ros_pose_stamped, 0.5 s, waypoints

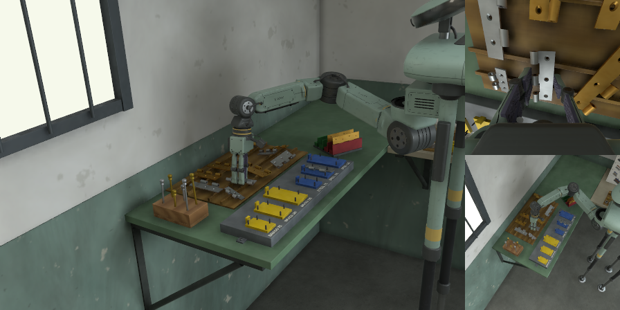R 729 218 37, -2 16 -99, 13 -98 -17, 39. Base. Camera -169 1510 768, 54 -75 -38, -83 -56 -6
pose: {position: {x: 0.7287, y: 0.2182, z: 0.0366}, orientation: {x: -0.994, y: -0.066, z: 0.006, w: 0.083}}
gripper: {position: 0.0388}
base: {forward: 0.0000, left: 0.0000, turn_left: 0.000}

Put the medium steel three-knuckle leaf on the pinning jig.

pose: {position: {x: 0.7057, y: 0.2026, z: 0.0760}, orientation: {x: -0.991, y: 0.117, z: 0.017, w: 0.062}}
gripper: {position: 0.0293}
base: {forward: -0.0001, left: 0.0000, turn_left: 0.000}
